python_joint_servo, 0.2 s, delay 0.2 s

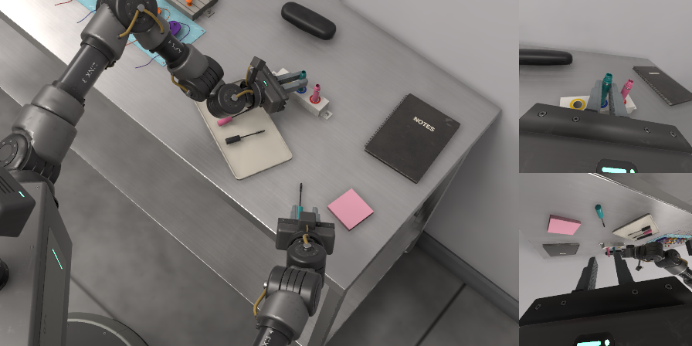R joints 100 2 -98 72 -29 16 -87, 614 190 992, 13 81 -57, -99 16 0, 30. L joints -60 122 15 103 18 -57 -59, 649 582 921, 88 43 -21, 44 -90 0, 14. Torso joints 619. Camera 408 -462 2326, 8 49 -87, 100 -7 5
right.servo_j([1.743, 0.031, -1.717, 1.255, -0.502, 0.273, -1.512])
right.gripper.move(0.030)
left.servo_j([-1.046, 2.123, 0.261, 1.790, 0.308, -0.997, -1.027])
left.gripper.move(0.014)
torso.move(0.619)

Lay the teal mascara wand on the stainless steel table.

left.servo_j([-1.080, 2.136, 0.253, 1.778, 0.351, -1.004, -1.033])
left.gripper.move(0.000)
